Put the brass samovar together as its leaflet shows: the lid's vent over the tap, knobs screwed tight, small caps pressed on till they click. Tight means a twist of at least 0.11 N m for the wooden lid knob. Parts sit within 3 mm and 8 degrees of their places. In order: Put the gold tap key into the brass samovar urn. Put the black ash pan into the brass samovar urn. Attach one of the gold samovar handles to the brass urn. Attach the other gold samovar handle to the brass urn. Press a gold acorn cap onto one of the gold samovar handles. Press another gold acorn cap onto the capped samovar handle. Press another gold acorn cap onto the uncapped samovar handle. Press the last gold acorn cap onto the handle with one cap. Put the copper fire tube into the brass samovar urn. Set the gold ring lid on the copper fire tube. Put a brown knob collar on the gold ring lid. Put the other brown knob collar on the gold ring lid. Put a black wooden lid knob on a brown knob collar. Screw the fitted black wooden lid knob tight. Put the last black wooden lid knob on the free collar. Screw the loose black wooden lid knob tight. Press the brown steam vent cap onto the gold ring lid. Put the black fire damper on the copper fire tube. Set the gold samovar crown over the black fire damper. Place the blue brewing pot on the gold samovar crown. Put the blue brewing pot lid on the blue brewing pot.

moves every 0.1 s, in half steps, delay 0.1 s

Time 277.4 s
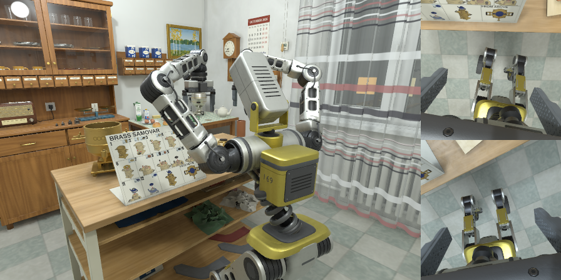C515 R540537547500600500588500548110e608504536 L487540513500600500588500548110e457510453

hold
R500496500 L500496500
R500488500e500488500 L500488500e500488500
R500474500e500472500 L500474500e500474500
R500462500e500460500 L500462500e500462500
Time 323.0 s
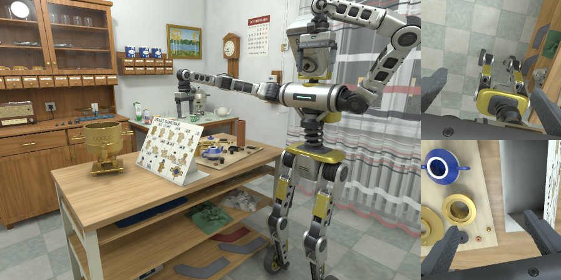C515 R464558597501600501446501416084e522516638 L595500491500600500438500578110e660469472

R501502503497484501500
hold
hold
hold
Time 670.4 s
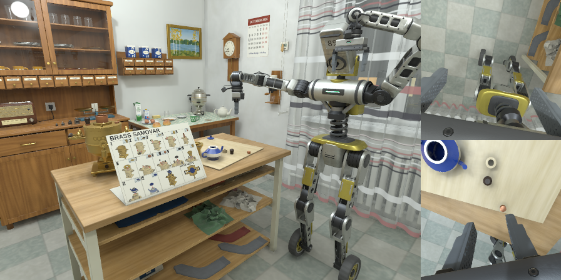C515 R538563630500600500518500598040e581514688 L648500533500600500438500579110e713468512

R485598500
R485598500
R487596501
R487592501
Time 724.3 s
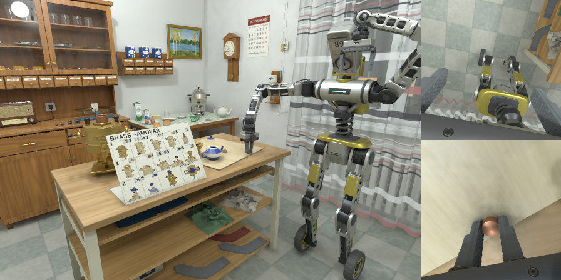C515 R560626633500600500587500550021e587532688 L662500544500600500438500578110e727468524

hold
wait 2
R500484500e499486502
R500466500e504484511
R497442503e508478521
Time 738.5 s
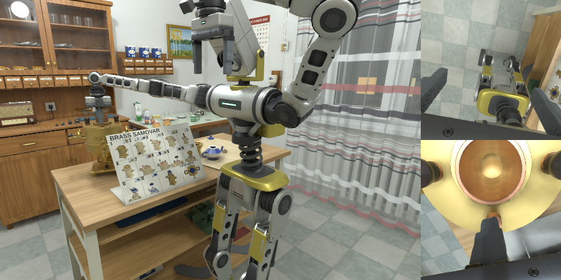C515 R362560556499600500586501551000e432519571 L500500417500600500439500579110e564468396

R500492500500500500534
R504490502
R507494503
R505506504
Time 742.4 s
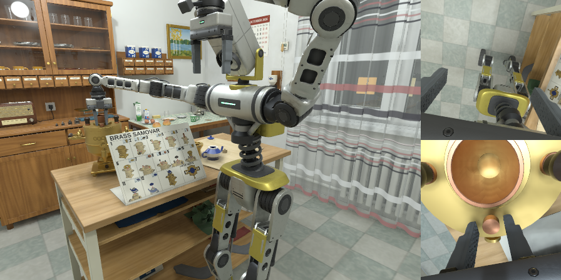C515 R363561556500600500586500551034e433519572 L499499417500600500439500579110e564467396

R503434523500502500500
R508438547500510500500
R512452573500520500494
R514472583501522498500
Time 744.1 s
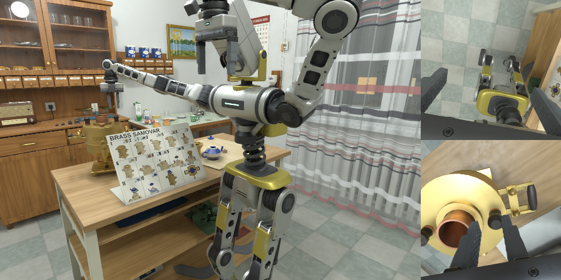C515 R375545586500600500594500533028e443515580 L507500423501600500439500579110e571468402

B441500496
B438500496
B439500496
B444501496
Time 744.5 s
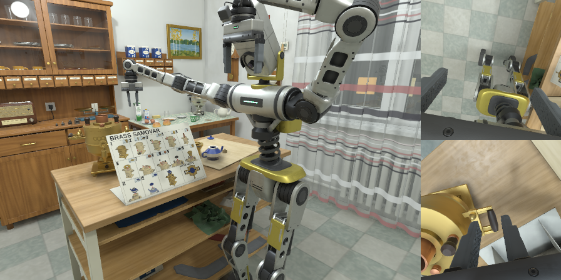C515 R394544602500600500595500532028e459515593 L524500437500600500440500580110e586468413

B453501497
B464500498
B478500499
B490500499
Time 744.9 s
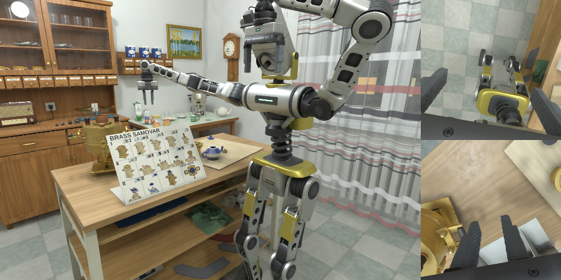C515 R411544615500600500595500532028e476515607 L539499449500600500441500580110e602468425

B491500500
B480500502
B465500503
B451500504
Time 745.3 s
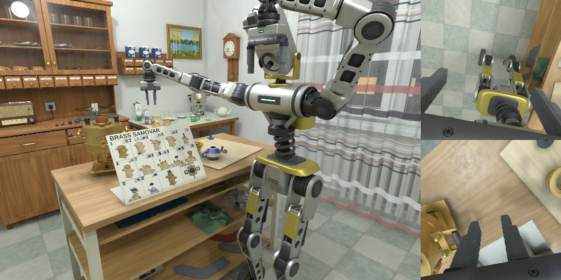C515 R416545619501600500595500532028e484515612 L545500453501600500440500580110e610468431

B442499504
B438499505
B438500505
B441500505
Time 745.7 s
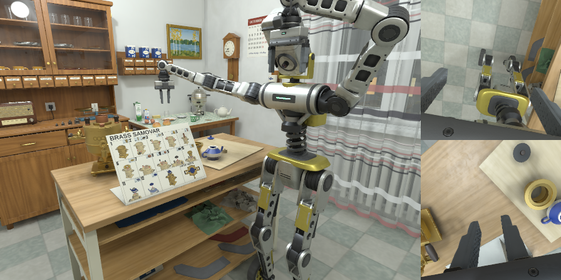C515 R433545631500600500594500533028e498515623 L564500467500600500439500579110e626468443

B448500504
B458500503
B472500502
B486500501
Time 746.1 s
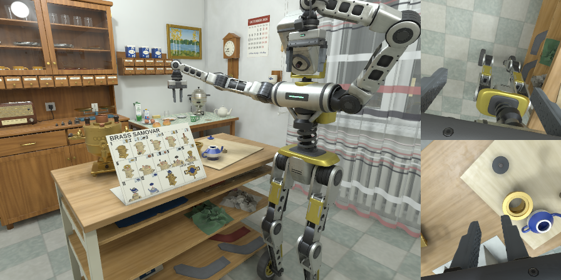C515 R449544642500600499594500534028e515515635 L582499480500600500438500579110e645468457

hold
hold
hold
hold
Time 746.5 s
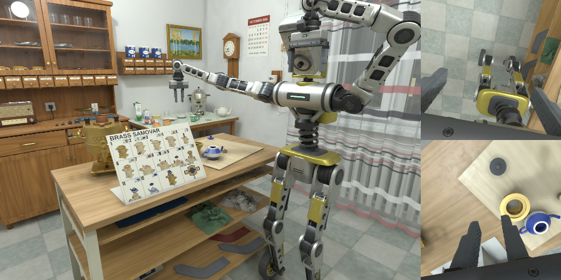C515 R450545642500600500594500534028e518515637 L583500480500600500438500579110e648468459

hold
hold
hold
R501516503
R503534508
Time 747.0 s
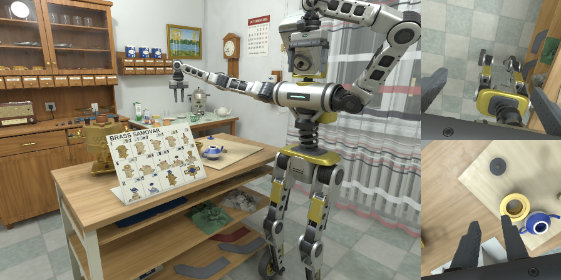C515 R450544642500600500594500534028e517515637 L583500480500600500438500579110e648468459

R505558513
R503576512
R498592510
R491600507
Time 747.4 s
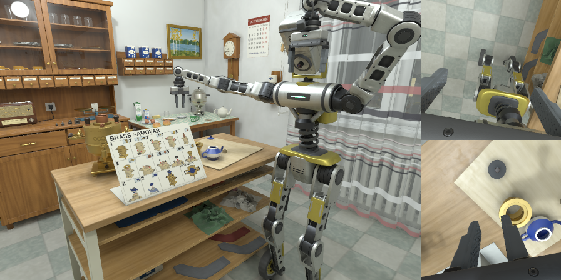C515 R451556644500600500594500534028e520520642 L583500480500600500438500579110e648468459

R489606506
R492606508
R499606513
R504604517
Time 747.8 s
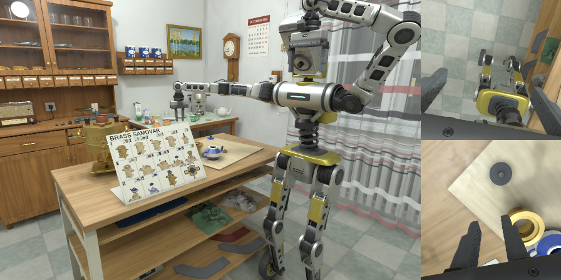C515 R449578646501600500594499534028e521525643 L583500480500600500438500579110e648468459

R510602522
R517596527
R525584533
R530568532
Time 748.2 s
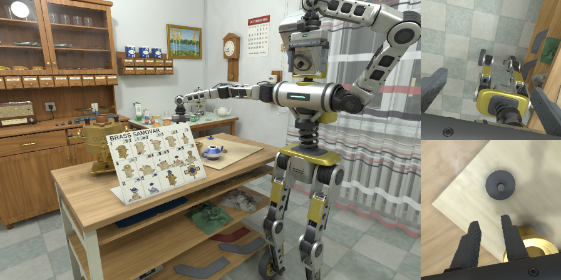C515 R451600650500600500594500534028e521529643 L583500480500600500438500579110e648468459

R521550522
R509536508
R502520501
hold
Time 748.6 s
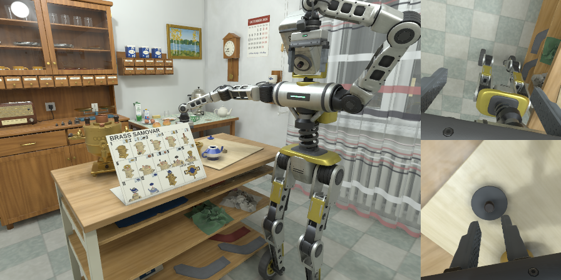C515 R456612655500600500594500534028e522531644 L583500480500600500438500579110e648468459

hold
hold
R497510507
R494522513
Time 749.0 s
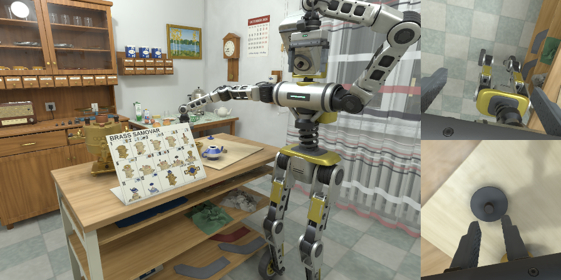C515 R456612655500600500594500534028e522531643 L583500480500600500438500579110e648468459

R494534513
R497540507
R498538504
R499528502
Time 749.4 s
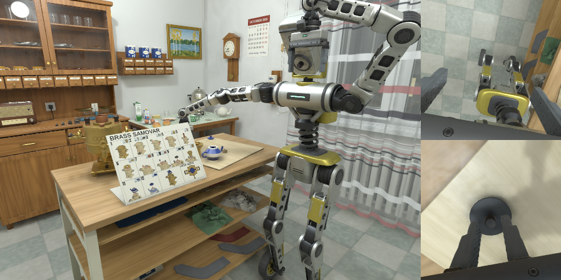C515 R455621657500600500594500534028e517536637 L583500480500600500438500579110e648468459

R500516500
R500506500
hold
hold
R500500500500500500472
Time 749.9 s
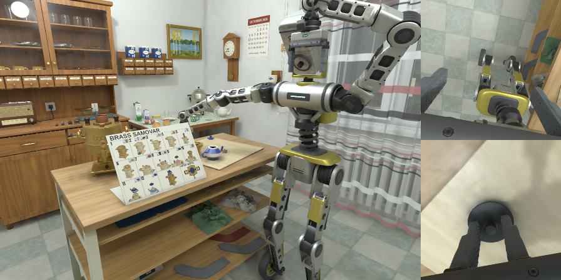C515 R455623658500600500594500534028e517538636 L583500480500600500438500579110e648468459

hold
hold
hold
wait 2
R500484500
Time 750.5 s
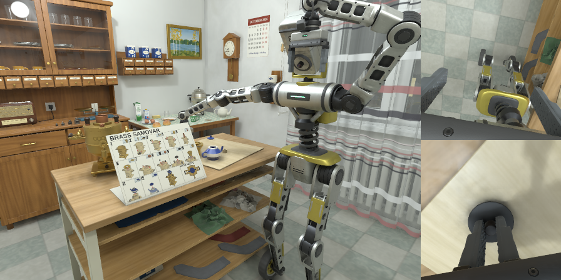C515 R455623658500600500594500534015e517538636 L583500480500600500438500579110e648468459

R500464500
R497440497
R491424490500498500500
R483412479500492500500
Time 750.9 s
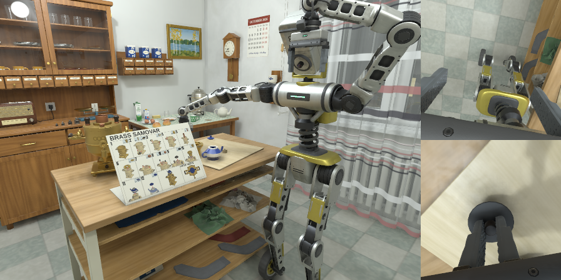C515 R454614657500600500594500535015e519534640 L583500480500600500438500579110e648468459

R477406473500486500500
R477400468500480500500
R482398471500476500500
R489398476500476500500
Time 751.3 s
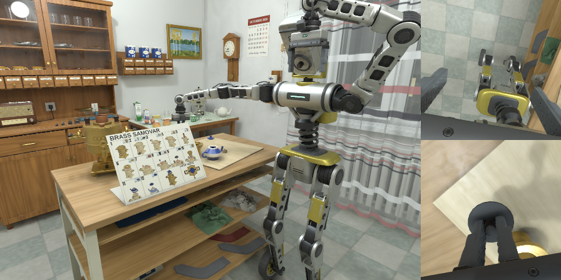C515 R450593651500600500589500545015e521528642 L583500480500600500438500579110e648468459

R495398481500476500500
R502396486500476500500
R508394491500476500500
R514396493501476498500
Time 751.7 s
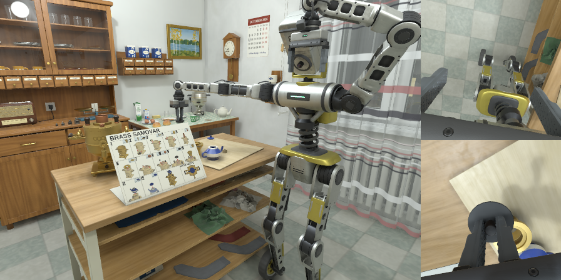C515 R449571648500600500580501560015e521525643 L583500480500600500438500579110e648468459

R515398496501476498500
R509408493500478500500e495468487
R505420489500480500500
R500438489500486500500
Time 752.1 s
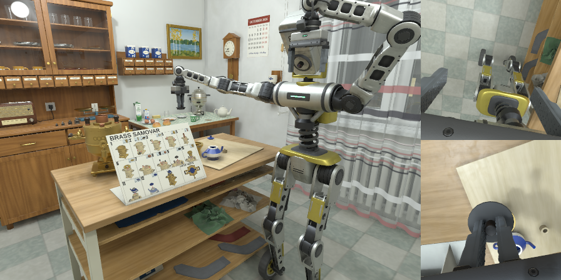C515 R452550646500600500569501573015e520520641 L583500480500600500438500579110e648468459

R498460490500490500500
R498480495
hold
hold
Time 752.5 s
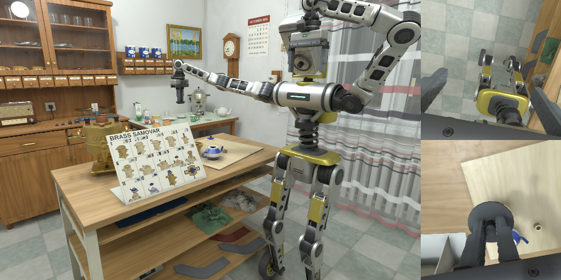C515 R451543645500600500564500577015e518515638 L583500480500600500438500579110e648468459

hold
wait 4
B504500500
R500500500 B513500499
B526500498
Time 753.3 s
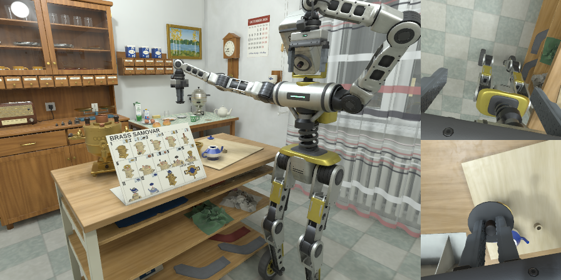C515 R451543645500600500564501577015e518515638 L583499480500600500438500579110e648468459

B539500498
R495502496 B550500498
B557500497
B562500496
